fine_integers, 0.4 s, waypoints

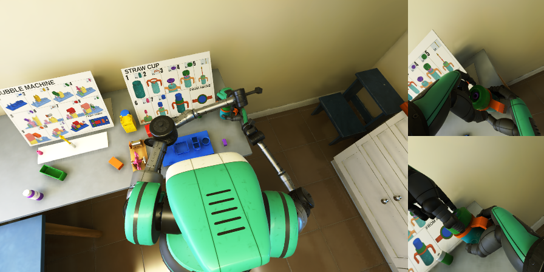R 629 -52 848, 33 91 -24, 94 -34 0, 51, tips 15 13 124, 21 79 125, 4 79 126, -13 79 122, -28 75 109. L 630 -51 915, 2 0 -100, -89 -46 -1, 47, tips 15 -4 124, 15 -89 125, 6 -44 74, -10 -40 66, -21 -39 60. Base. Camera -18 16 1849, 44 3 -90, 8 -100 0
62911,-5174,84780,-16669,-11678,-13009,5143,1480,1252,12445,2067,7864,12511,383,7927,12566,-1317,7866,12186,-2753,7459,10905,62980,-5087,91488,-26764,16275,-214,4741,1518,-399,12449,1506,-8914,12527,624,-4366,7389,-974,-4021,6589,-2145,-3931,5950,0,0,0

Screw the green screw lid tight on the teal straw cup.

62841,-5182,84720,-16730,-11590,-13002,3727,1616,3952,11948,2021,6446,12330,437,7138,12429,-1226,7614,12155,-2748,7472,10906,62780,-5037,91604,-29194,11085,-40,2143,1524,-1107,12454,1512,-7967,12532,625,-4367,7399,-976,-4021,6543,-2130,-3931,5953,-71,-45,3
